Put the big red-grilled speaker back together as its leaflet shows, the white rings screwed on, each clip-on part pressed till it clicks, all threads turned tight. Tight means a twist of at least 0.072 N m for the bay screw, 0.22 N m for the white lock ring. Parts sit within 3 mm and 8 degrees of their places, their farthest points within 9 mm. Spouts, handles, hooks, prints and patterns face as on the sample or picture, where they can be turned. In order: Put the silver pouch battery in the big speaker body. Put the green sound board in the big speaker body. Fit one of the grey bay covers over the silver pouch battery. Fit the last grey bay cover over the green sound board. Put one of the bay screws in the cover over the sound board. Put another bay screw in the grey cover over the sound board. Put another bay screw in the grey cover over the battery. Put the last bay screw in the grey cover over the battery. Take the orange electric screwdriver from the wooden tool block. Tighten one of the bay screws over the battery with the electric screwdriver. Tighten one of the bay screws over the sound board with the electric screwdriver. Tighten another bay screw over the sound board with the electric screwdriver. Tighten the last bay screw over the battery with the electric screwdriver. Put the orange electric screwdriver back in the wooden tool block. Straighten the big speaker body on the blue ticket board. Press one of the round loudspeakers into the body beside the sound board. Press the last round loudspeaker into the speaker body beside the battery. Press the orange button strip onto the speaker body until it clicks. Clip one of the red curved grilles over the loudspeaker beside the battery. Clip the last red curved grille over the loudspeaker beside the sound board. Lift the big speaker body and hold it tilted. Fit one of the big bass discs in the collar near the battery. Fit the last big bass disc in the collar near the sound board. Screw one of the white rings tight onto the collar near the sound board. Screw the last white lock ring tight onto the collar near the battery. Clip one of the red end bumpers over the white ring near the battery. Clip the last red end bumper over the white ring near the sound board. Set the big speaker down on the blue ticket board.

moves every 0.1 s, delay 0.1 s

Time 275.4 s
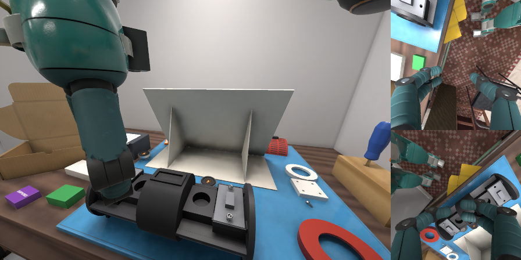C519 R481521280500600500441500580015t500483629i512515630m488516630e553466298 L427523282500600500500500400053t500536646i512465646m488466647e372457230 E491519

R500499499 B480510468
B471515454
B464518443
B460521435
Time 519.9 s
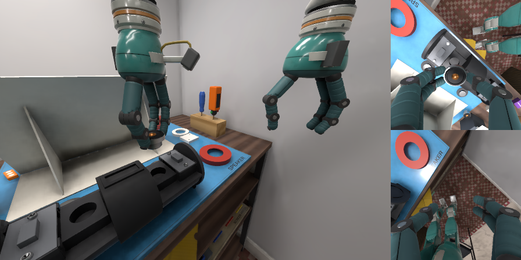C523 R552521316500600500600500492066t500458645i512541647m488541647e616459278 L482523307498600497473496404037t500528645i512473646m488473647e417476275 E491523

L500500500500537499500
L500500500501537499500
L501500500501537499500
L501501500500537500500
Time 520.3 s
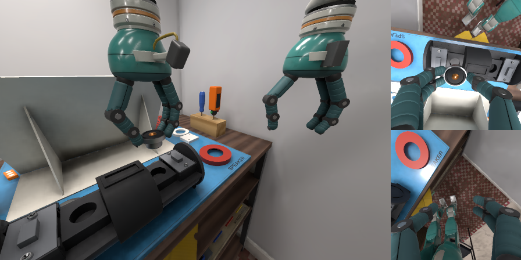C523 R552521316500600500600500492066t500458645i512541647m488541647e616459278 L482523307498600498425497434037t500528645i512473646m488473647e416476275 E491523

L500501501500537500500
L500501501500537500500
L500502501500537500500
L500502500500537500500e499496500
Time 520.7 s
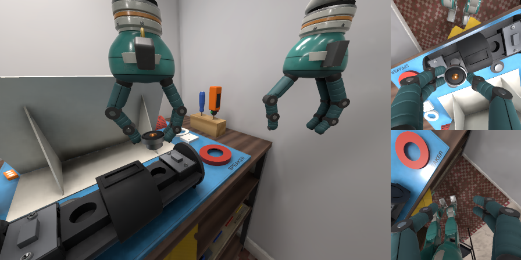C523 R552521316500600500600500492066t500458645i512541647m488541647e616459278 L482523308498600498403497477037t500528645i512473646m488473647e417475275 E491523

L500502500500537500500
L500503501500537500500
L500504501500537500500
L500506500500537500500
